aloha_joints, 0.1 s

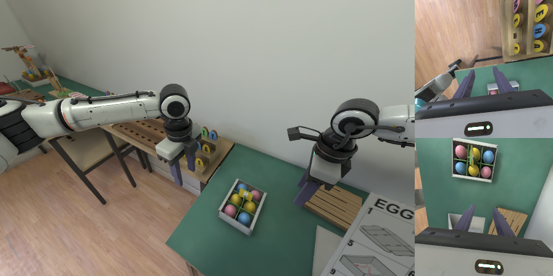R joints 110 43 -118 106 -79 73 -10, 450 -206 146, 0 0 -100, 93 -38 0, 54. L joints 86 37 -87 103 87 -92 -45, 449 145 148, 0 0 -100, 93 -37 0, 54. Torso joints 389. Base. Camera 153 16 568, 75 14 -65, 19 -98 0
[1.504, 0.643, -1.510, 1.805, 1.519, -1.603, -0.792, 0.42, 1.924, 0.747, -2.054, 1.844, -1.382, 1.278, -0.179, 0.42, 0.389, 0.000, 0.000, 0.000]

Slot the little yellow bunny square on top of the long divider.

done
